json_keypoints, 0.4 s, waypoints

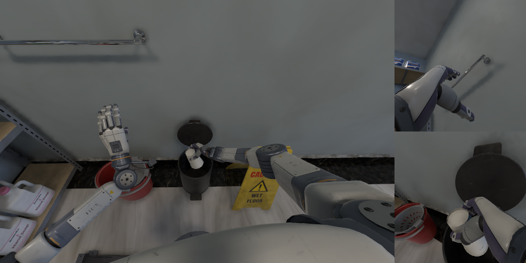R 606 -85 471, 3 71 -70, 100 -5 0, 53, tips 16 14 125, 21 81 125, 3 83 125, -13 84 122, -28 79 109. L 578 181 876, 100 6 -1, -1 0 -100, 96, tips 15 12 123, 21 -106 124, 4 -106 125, -13 -107 122, -28 -104 102. Base. Head -13 50. Camera 125 -17 1274, 63 -14 -77, -22 -97 0
{"right": {"points": [601.9, -170.2, 555.2, 569.8, -82.9, 471.1, 642.3, -86.6, 471.0], "thumb": [15.7, 14.1, 124.5], "index": [20.8, 80.7, 125.5], "middle": [3.3, 82.9, 125.4], "ring": [-13.0, 84.2, 121.7], "little": [-27.7, 78.9, 109.4]}, "left": {"points": [457.7, 174.1, 877.2, 577.1, 181.1, 818.3, 578.0, 180.8, 934.3], "thumb": [14.9, 12.5, 122.9], "index": [21.1, -105.7, 124.2], "middle": [4.0, -106.3, 125.3], "ring": [-12.5, -106.9, 121.6], "little": [-28.1, -104.4, 102.2]}, "base": [0.0, 0.0, 0.000], "head": [-0.227, 0.871]}

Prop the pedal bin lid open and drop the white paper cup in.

{"right": {"points": [603.8, -169.8, 529.2, 579.8, -83.2, 444.5, 637.5, -86.6, 444.4], "thumb": [15.5, 20.5, 124.2], "index": [20.5, 77.5, 125.2], "middle": [3.9, 79.6, 125.1], "ring": [-13.0, 83.2, 121.7], "little": [-27.6, 79.1, 109.4]}, "left": {"points": [457.5, 174.3, 876.9, 576.9, 181.2, 818.1, 577.7, 180.9, 934.1], "thumb": [15.0, 12.1, 123.0], "middle": [4.0, -106.2, 125.3]}, "base": [0.0, -0.1, 0.000], "head": [-0.229, 0.870]}
